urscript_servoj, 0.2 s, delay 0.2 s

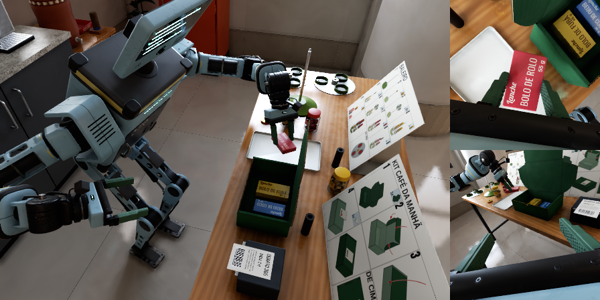R joints -37 59 80 133 -34 52 -60, 353 -352 207, 54 80 -27, 83 -56 3, 110. L joints 106 39 -60 100 -106 87 13, 597 160 104, 31 -28 -91, -67 -74 0, 54. Torso joints 319. Base. Camera 791 -706 856, -33 65 -68, 89 45 1
servoj([-0.6390, 1.0229, 1.4021, 2.3198, -0.6016, 0.9031, -1.0547]) # right
rq_move(0) # right
servoj([1.8544, 0.6767, -1.0440, 1.7481, -1.8501, 1.5213, 0.2292]) # left
rq_move(130) # left
set_torso([0.319])
set_base([0.000, 0.000, 0.0000])

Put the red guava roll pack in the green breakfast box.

servoj([1.9276, 0.5000, -1.0945, 1.7709, -1.9865, 1.6475, 0.6893]) # left
rq_move(143) # left
